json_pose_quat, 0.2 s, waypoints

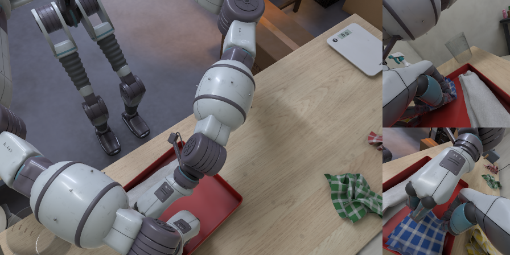R 900 -172 900, 4 -26 -96, -13 96 -26, 0, tips 22 45 154, 31 63 155, 6 66 155. L 812 -187 901, 4 -27 -96, -13 95 -27, 0, tips 21 -46 154, 30 -65 155, 10 -63 156. Base. Camera 1067 -233 1790, -41 29 -87, 58 81 0
{"right": {"position": [0.900, -0.172, 0.900], "rotation": [0.009, -0.067, 0.989, -0.133], "gripper": 0.000, "thumb": [0.022, 0.045, 0.154], "index": [0.031, 0.063, 0.155], "middle": [0.006, 0.066, 0.155]}, "left": {"position": [0.812, -0.187, 0.901], "rotation": [0.008, -0.069, 0.988, -0.136], "gripper": 0.000, "thumb": [0.021, -0.046, 0.154], "index": [0.030, -0.065, 0.155], "middle": [0.010, -0.063, 0.156]}, "base": [0.000, 0.000, 0.000]}

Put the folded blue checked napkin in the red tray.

{"right": {"position": [0.897, -0.155, 0.893], "rotation": [0.010, -0.067, 0.986, -0.155], "thumb": [0.026, 0.084, 0.137], "index": [0.028, 0.038, 0.143], "middle": [0.007, 0.053, 0.148]}, "left": {"position": [0.810, -0.169, 0.893], "rotation": [0.009, -0.068, 0.985, -0.157], "thumb": [0.026, -0.084, 0.137], "index": [0.029, -0.041, 0.143], "middle": [0.007, -0.049, 0.148]}}
